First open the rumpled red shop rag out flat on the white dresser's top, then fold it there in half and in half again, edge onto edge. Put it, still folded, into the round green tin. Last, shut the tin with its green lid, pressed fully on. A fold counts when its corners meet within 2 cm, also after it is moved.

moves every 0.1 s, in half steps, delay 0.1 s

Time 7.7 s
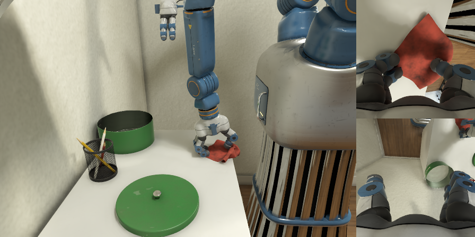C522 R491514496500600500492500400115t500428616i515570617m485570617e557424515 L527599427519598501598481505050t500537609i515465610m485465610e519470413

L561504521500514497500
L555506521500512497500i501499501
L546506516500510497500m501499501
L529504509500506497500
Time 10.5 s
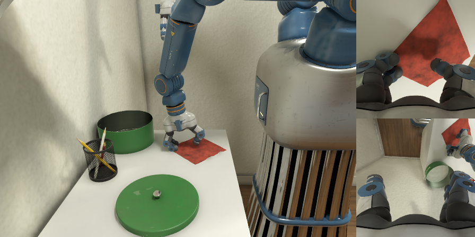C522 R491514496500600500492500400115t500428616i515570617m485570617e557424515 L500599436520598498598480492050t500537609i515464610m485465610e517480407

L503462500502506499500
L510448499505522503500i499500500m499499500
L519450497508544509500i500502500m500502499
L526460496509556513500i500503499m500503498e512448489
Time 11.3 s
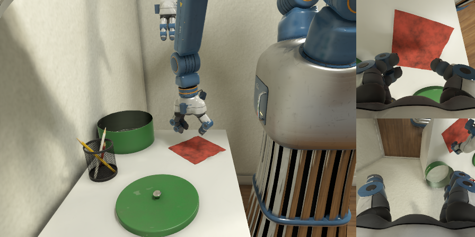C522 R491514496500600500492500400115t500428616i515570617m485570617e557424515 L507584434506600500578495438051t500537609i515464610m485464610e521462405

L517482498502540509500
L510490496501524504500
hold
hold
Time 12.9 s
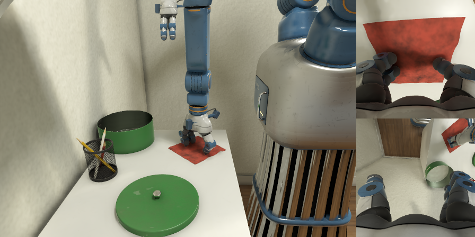C522 R491514496500600500492500400115t500428616i515570617m485570617e557424515 L511599433498600502562503422061t500542612i515459614m485459614e519469419

L526508520503454503500t500502501e491526441
L528506520503452503500e492530446
L530508522503450500500t500503502
L530508522503450500500
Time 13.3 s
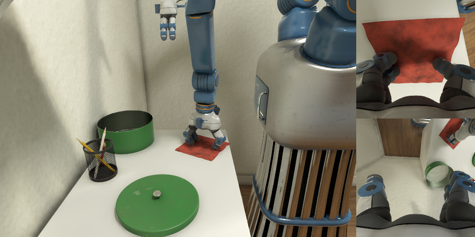C522 R491514496500600500492500400115t500428616i515570617m485570617e557424515 L517599437498600501585502447060t500542612i515459614m485459614e518472411

L533506522503450503500
L533508519501450504500t500503502
L530508516501454504500
L526508514503462503500t500504502
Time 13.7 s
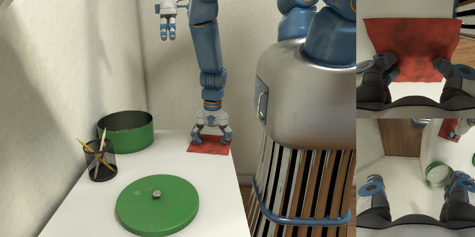C522 R491514496500600500492500400115t500428616i515570617m485570617e557424515 L524599442498600500598502481060t500542612i515459614m485459614e517477405

L515508511503476503500
L507508505
Lt500505501
hold
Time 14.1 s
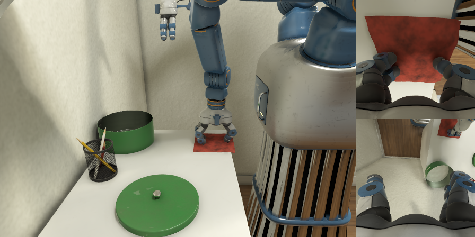C522 R491514496500600500492500400115t500428616i515570617m485570617e557424515 L527599443498600500600502495061t500542613i515459614m485459614e517480402

R502502499498502501500t500501500i500497500m500497500 L502508499
R515518492494512502500t500508500i500492500m500492500 L502498499t500505501
R531538486488524505500t500512500i500488500m500488500 L502486499498500501500
R545556479483536507500t500511500i500489500m500489500 L502470499499500498500t500502501
R555568475480544507500t500510499i500490499m500490499 L502460499500500497500t500498499
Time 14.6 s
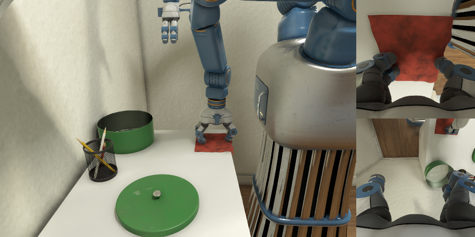C522 R494518494498600495483495402107t500434617i515563618m485563618e559423516 L527598443498600500600502495065t500546613i515459614m485459614e517479402

R560574471477548507500t500510499i500490499m500490499 L502460496504500499500t500497499
R559576470476548506500t500511500i500489500m500489500 L503466492508502501500t500497499
R556576467473546502500t500511498i500488497m500488497 L508478485515504502500
R556576467472546501500t500507498i500496499m500496499 L513490478522504507500
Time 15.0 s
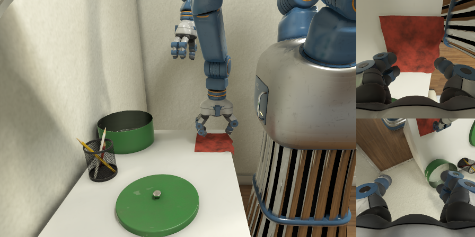C522 R506535488488598481450478416083t500446616i515552617m485552617e560423518 L527590442499600504600502495063t500544613i515459614m485459614e519471398

R556576467472544501500t500506500i500495500m500495500 L514494477526504509500
R555578465472544498500t500503499i500497499m500497499 L516494476526504509500
R556578467470542497500t500504500i500496500m500496500 L516494476526504509500e538528400
R555578468469542495500t500510499i500491499m500491499 L516494478528504510500e546532401
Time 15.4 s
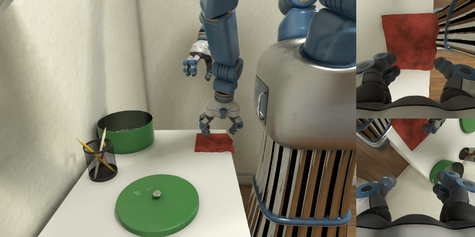C522 R519552480479592466425463445068t500454615i515545616m485545616e552432523 L530588437493597522599508492062t500544613i515459614m485459614e524474378

R555576468468542494500t500501499i500498499m500498499 L516494478528504510500e559540395
R555576465466540492500t500502499i500498499m500498499 L516494476526506512500e572542391
R553576464465536491500t500506498i500495499m500495499 L516496476526506512500e581548402
R549576462468534491500t500499500i500501500m500501500 L516500478525504513500e588552409
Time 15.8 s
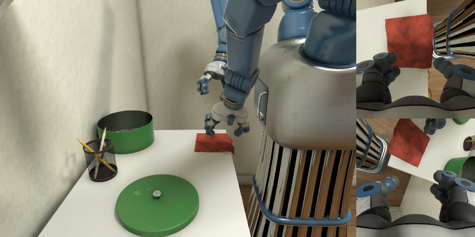C522 R531570473471583453411458481059t500458614i515540615m485540615e542458539 L533586432487590541598518491062t500544613i515459614m485459614e536482356

R536572453475524493500t500504499i500497499m500497499 L512510484519502515500
R521568445485514498500t500497500i500502500m500502500 L511520491512502519500e592582438
R509564447494506502500t500502499i500499499m500499499 L510532494507502523500e615614447
R507562457499502508500t500496499i500503499m500503499 L512542495504500526500e640632459
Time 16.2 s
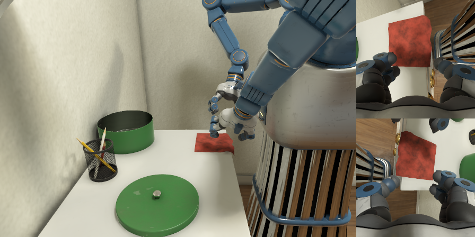C522 R539586463465575444408462506055t500461613i515538615m485538615e540492546 L536588429479581554595530492062t500544613i515459614m485459614e555496339

R510556475502500517500 L514546498502500527500e656632480
R513550491501500523500 L516546500501500526500e657620506
R507542499501500523500t500498500i500502500m500502500 L506542500501498523500e630594521
R496534501502500517500 L492534499500498518500e590568527
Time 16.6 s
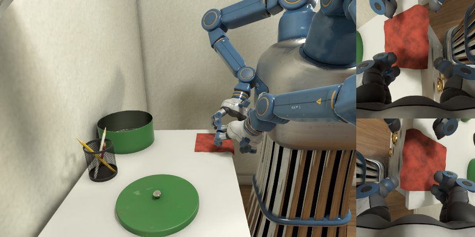C522 R541598456456571444413451507060t500458612i515541614m485541614e541511541 L539598428464574556587548493062t500544613i515459614m485459614e587524334

R480520502501500510500 L482520500499500511500e541540523
R473506502 L476506503e505520512
R480500502 L483500502e494508505
L494500500e498502501
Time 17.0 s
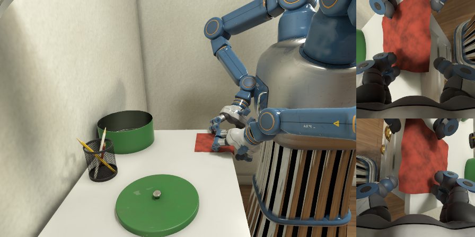C522 R538603456450567445417444507062t500457613i515541614m485541614e542517541 L535603428457570556582556493062t500544613i515459614m485459614e598534338

hold
hold
R500492500500500497500t500503498i500497498m500497498 L498492501500500497500t500497498i500503498m500503498
R499486498499500493500t500505497i500495497m500495497 L497486503501500492500t500495497i500505497m500505497e485492495
